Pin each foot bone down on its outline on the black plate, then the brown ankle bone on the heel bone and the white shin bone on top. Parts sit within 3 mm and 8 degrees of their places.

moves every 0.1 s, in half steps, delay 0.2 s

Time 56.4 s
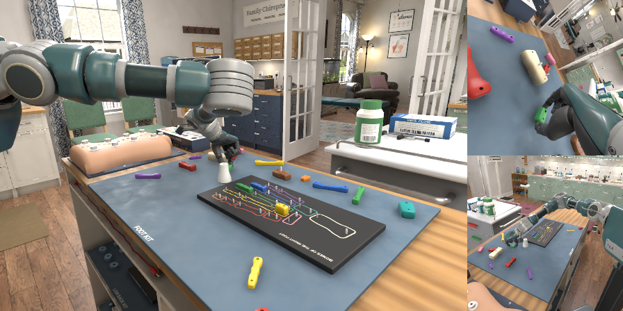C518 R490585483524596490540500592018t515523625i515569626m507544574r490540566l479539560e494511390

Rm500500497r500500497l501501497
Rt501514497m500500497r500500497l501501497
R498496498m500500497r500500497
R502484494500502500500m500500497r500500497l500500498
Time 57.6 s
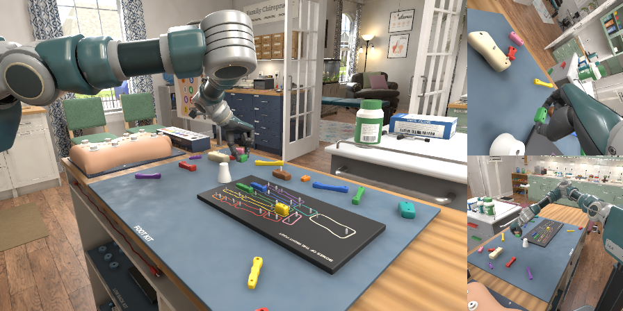C518 R505572469519597482571500571017t516524624i516568626m507544564r490541557l479541552e494490384

R556500406500564500500r500501499
R548500406500564500500
R540498405498564500500
R532498407498562500500
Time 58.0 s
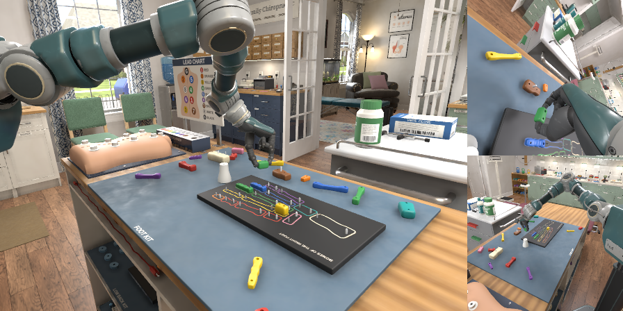C518 R519571449508597475596500530018t516524624i516568626m507545563r490542556l478542551e492480381

R527500411498562500500
R519500415498564500500
R515498417498564500500
R509498422500562500500
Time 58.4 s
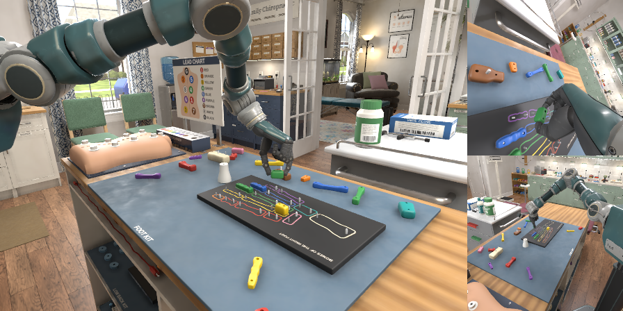C518 R526571429496597474598500482018t516524624i516568626m507545563r490542556l478542551e490474378

R503502428500560500500
R498510440498554500500
R498520454498546500500
R497524474500528500500
